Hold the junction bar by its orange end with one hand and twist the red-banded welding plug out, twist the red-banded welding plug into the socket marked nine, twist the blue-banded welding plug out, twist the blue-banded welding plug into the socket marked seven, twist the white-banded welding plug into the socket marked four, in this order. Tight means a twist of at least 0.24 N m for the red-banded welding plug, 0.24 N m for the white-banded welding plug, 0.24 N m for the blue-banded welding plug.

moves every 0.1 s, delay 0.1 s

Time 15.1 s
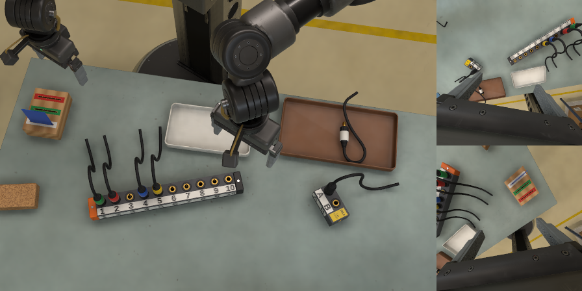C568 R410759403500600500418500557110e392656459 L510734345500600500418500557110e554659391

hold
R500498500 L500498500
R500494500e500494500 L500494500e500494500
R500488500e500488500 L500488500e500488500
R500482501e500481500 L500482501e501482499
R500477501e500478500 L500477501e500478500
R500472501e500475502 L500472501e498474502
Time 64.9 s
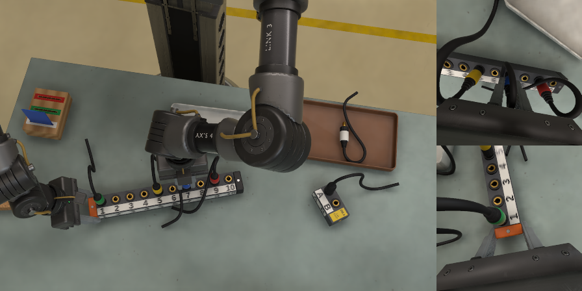C568 R423812335549587509518500402050e376714380 L478801346502599483599500514020e520696333

L500500500500500500500
hold
hold
hold
L500500500500500500516
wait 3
L500499500
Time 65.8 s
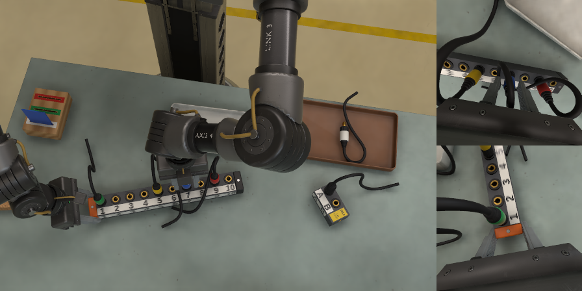C568 R423812335549587509518500402050e376714379 L478801346502599483599500514036e520696333

L500497502500501500500
L500493503
L500487503501501500500
L500479504
L499470505
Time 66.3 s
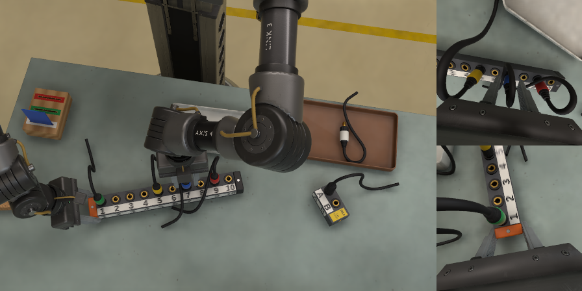C568 R423812335549587509518500402050e376714379 L478798347502599484599500513036e520694333

L499464506500499500500
L501460507500498500500
L504462508502494501500
L510469508504488502500e512471498
L517478507506481502500e523480498
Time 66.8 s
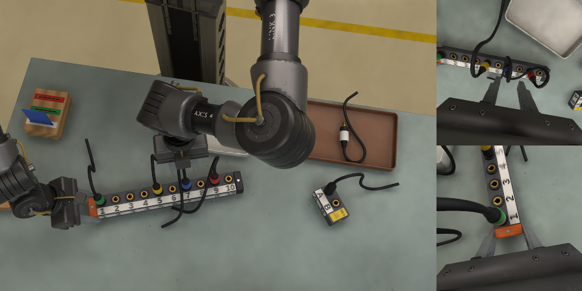C568 R423812335549587509518500402050e376714379 L479781350502599485599501516036e521682331

L524488507508474502500e533490500
L528495507510468503497e544497502
L531500508510466502500
L532500507510465501500
L531499508510465500500
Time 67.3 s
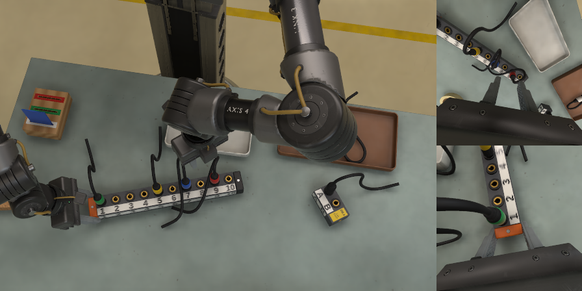C568 R423812335549587509518500402050e376714379 L489775353501600497585501552036e537676332

L531499508511465499500
L531499508511465497500
L532500507511465496500
L531499507511465494500
L531499507511466493497e532499513
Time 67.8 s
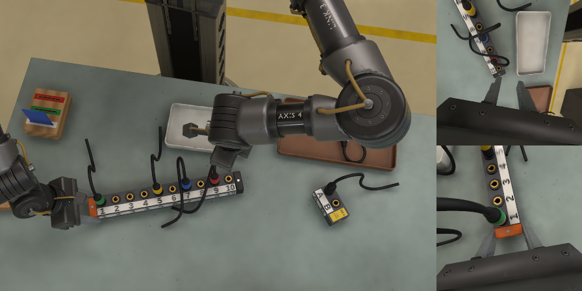C568 R423812335549587509518500402050e376714379 L506774357499599517535485592033e559678337

L531499507511466492500e530498514
L531499507511467491500
L532498508512467489500
L532498508512467488500
L531499507512468487500
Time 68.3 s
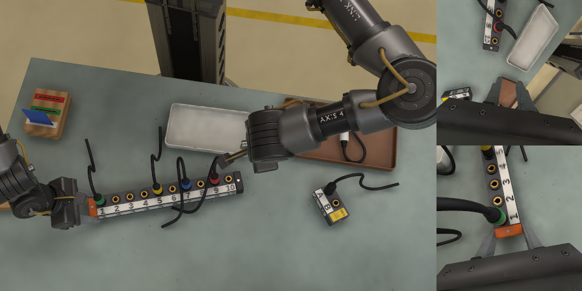C568 R423812335549587509518500402050e376714379 L521774361498594535476466591030e574678345

L531499507512468486500
L531498507512469484500
L531498508512470483500e512499510
L531498507512471482500
L531499507511472482500
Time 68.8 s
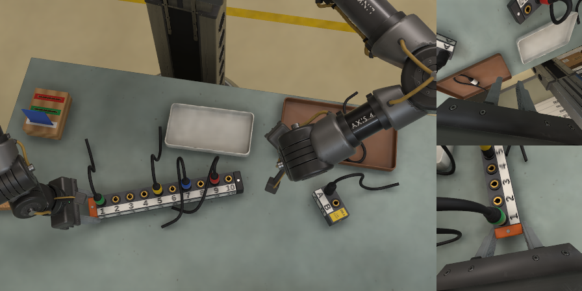C568 R423812335549587509518500402050e376714379 L537773364497585552426464556030e583679351

L532501508511474482500
L533504511510478484500
L535510513507484487500
L537516516505490491500
L539522519502495496500
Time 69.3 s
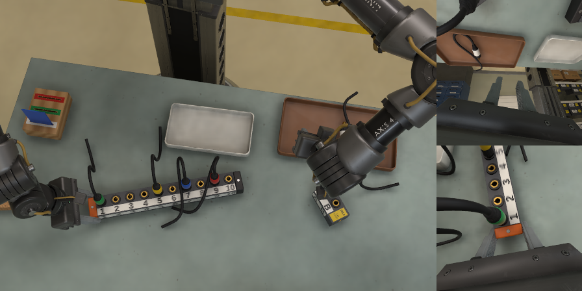C568 R423812335549587509518500402050e376714379 L553775369496576564403482515030e589681356

L539526521
L540528522500500499500
L538527520
L533526517
L525524513
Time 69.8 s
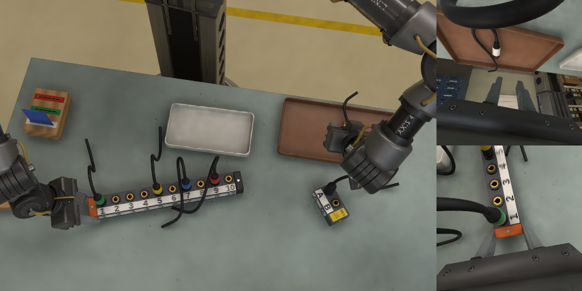C568 R423812335549587509518500402050e376714379 L572787378496575566402486510030e596686364

L517521509
L510517505
L503511502
L500507501e500506502
Le502505504
